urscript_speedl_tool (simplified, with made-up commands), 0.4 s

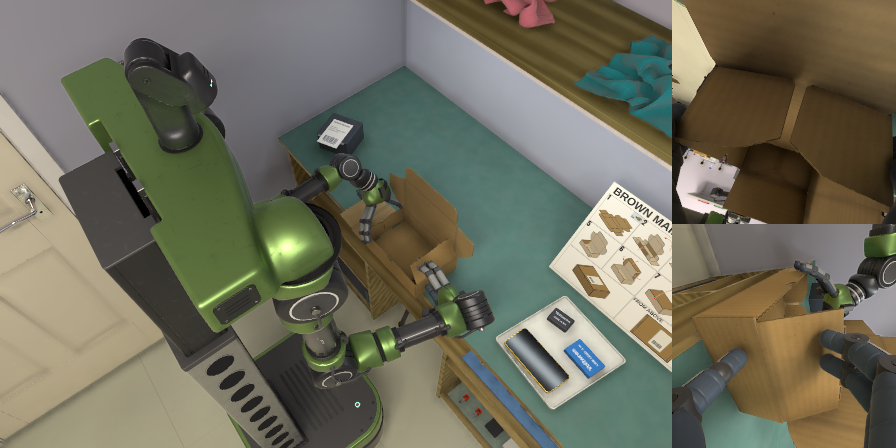R 111 1270 687, -43 34 84, -15 -94 30, 62, tips 0 -41 146, 12 38 146, -12 38 146. L 16 1322 887, 25 74 -63, 79 22 57, 126, tips 0 91 134, 12 -84 140, -12 -84 140. Base. Camera 2121, -9 82 57, 99 11 0

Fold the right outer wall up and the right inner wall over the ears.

right: speedl(in_tool([0.006, 0.001, 0.025, 0.67, 0.05, -0.04]), a=5)
right: rq_move(133)
right: set_thumb([0.000, 0.002, 0.001])
right: set_index([0.000, 0.000, 0.000])
right: set_middle([0.000, 0.000, 0.000])
left: speedl(in_tool([0.000, 0.000, 0.000, 0.00, 0.00, 0.00]), a=5)
left: rq_move(0)
left: set_thumb([0.000, 0.000, 0.000])
left: set_index([0.000, 0.000, 0.000])
left: set_middle([0.000, 0.000, 0.000])
set_base([0.000, 0.000, 0.000])
